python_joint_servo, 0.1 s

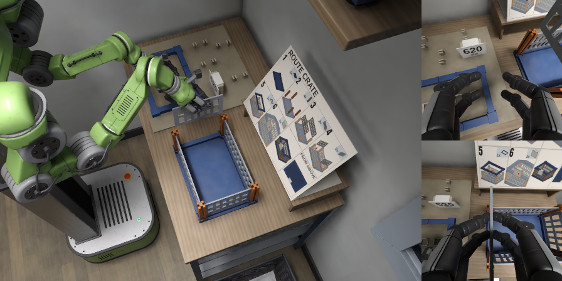R joints -21 -33 91 70 26 -118 143, 534 -91 272, 56 -5 -83, 2 -100 7, 0, tips 18 -7 147, 18 7 147, -18 5 146, -18 -9 146. L joints -17 -61 90 85 27 -92 119, 474 82 201, 58 -16 -80, -26 -96 0, 35, tips 18 25 146, 18 -26 146, -18 -25 146, -18 25 146. Torso joints 735. Base. Camera 352 -742 1268, 14 45 -88, 94 -33 -2
right.servo_j([-0.363, -0.576, 1.593, 1.213, 0.450, -2.063, 2.495])
right.gripper.move(0.000)
right.move_thumb(0.018, -0.007, 0.147)
right.move_index(0.018, 0.007, 0.147)
right.move_middle(-0.018, 0.005, 0.146)
right.move_ring(-0.018, -0.009, 0.146)
left.servo_j([-0.297, -1.065, 1.572, 1.487, 0.464, -1.611, 2.080])
left.gripper.move(0.035)
left.move_thumb(0.018, 0.025, 0.146)
left.move_index(0.018, -0.026, 0.146)
left.move_middle(-0.018, -0.025, 0.146)
left.move_ring(-0.018, 0.025, 0.146)
torso.move(0.735)
base.move(0.000, 0.000, 0.000)

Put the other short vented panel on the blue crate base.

right.servo_j([-0.354, -0.570, 1.561, 1.227, 0.461, -2.057, 2.493])
right.move_thumb(0.018, 0.013, 0.135)
right.move_index(0.018, -0.022, 0.129)
right.move_middle(-0.018, -0.022, 0.130)
right.move_ring(-0.018, 0.018, 0.131)
left.servo_j([-0.297, -1.080, 1.596, 1.476, 0.463, -1.608, 2.078])
left.move_thumb(0.018, 0.026, 0.146)
left.move_middle(-0.018, -0.026, 0.146)
left.move_ring(-0.018, 0.026, 0.146)
torso.move(0.733)
